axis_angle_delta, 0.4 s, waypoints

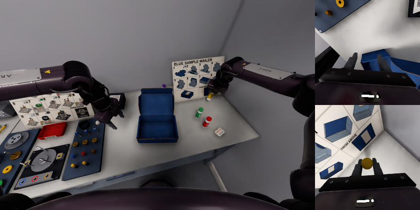R 695 -392 120, 41 -19 -89, -46 -89 -2, 29. L 425 202 162, 0 -17 -99, 95 -32 5, 60. Base. Head 0 49. Camera 136 -1 624, 65 0 -76, 0 -100 0

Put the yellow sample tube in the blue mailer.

right position: -8.4 13.0 5.1; rotation: 0.57 0.45 0.69 15.2; gripper: 2.6
left position: 0.0 0.0 0.0; rotation: -0.59 -0.79 0.20 0.1
base: 0.0 0.0 0.0
head: -0.1 -0.1
